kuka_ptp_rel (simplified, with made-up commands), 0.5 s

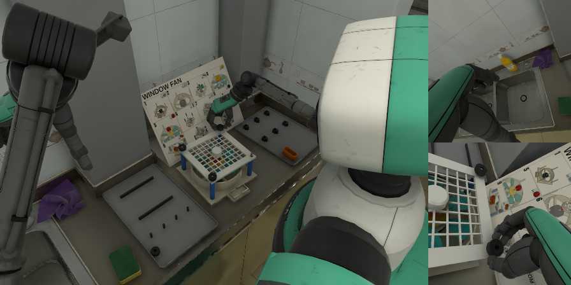R joints 23 44 1 59 71 -68 -61, 500 -488 909, 1 0 -100, 83 55 1, 23, tips 15 28 125, 24 67 125, 6 65 125, -10 40 66, -21 39 60. L joints 95 44 -46 110 73 -115 53, 425 172 1386, 0 0 -100, -100 0 0, 96, tips 15 12 123, 21 -106 124, 4 -106 125, -13 -107 122, -28 -104 102. Torso joints 393. Base. Camera 59 356 1719, 35 -64 -69, -87 -49 1

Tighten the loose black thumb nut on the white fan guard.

R: PTP_REL {A1 -12.37, A2 -4.90, A3 7.54, A4 18.85, A5 -25.35, A6 9.38, A7 44.29}
R: GRIP(5.8)
R: SET_thumb({thumb_x 1.8, thumb_y 11.8, thumb_z -4.0})
R: SET_index({index_x -0.9, index_y -6.8, index_z -2.0})
R: SET_middle({middle_x -0.2, middle_y -7.9, middle_z -2.9})
R: SET_ring({ring_x 0.0, ring_y 0.3, ring_z -5.2})
R: SET_little({little_x 0.9, little_y 0.6, little_z -3.3})
L: PTP_REL {A1 0.05, A2 -0.07, A3 -0.05, A4 -0.32, A5 -0.09, A6 0.06, A7 -0.23}
